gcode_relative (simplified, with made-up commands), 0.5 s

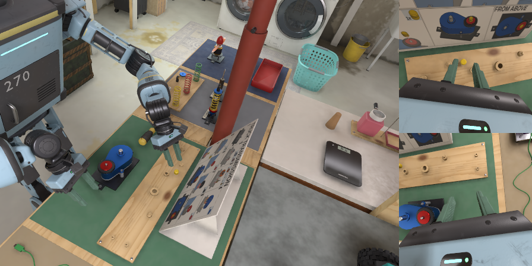R 471 -208 119, 51 5 -86, 10 -100 0, 50. L 627 73 74, 50 -19 -85, -35 -94 1, 34. Base. Camera 841 -521 884, -17 68 -71, 91 39 16

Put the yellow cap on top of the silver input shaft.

T1 G91 G1 X17.3 Y-60.3 Z1.0 A-0.1 B-0.2 C-7.8 S50.3
T2 G91 G1 X10.3 Y-1.8 Z-17.6
